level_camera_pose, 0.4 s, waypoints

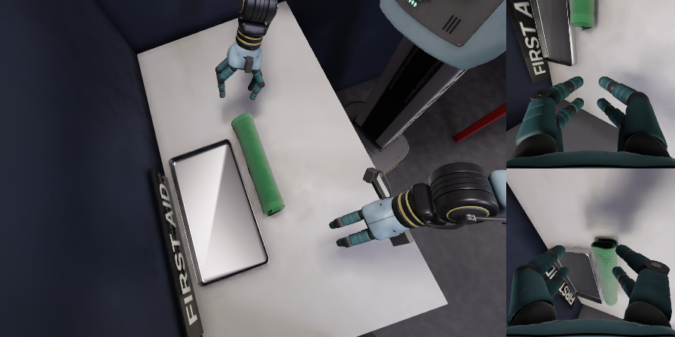R -107 580 412, -34 90 -29, 92 38 11, 69, tips 19 -43 131, 19 43 131, -19 42 131, -19 -42 131. L 132 555 32, -55 82 -18, 77 58 26, 20, tips 19 19 132, 19 -18 131, -19 -18 131, -19 18 131. Base. Camera 716, -10 95 30, 99 11 0
R473645353466590471592538511069t500500500i500500500m500500500r500500500 L533639258445582482577558526020t500500500i500500500m500500500r500500500 B500500500

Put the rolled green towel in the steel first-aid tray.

R474645351466590472592538511070 L533640256445582482577558526020t500501500 B521542589
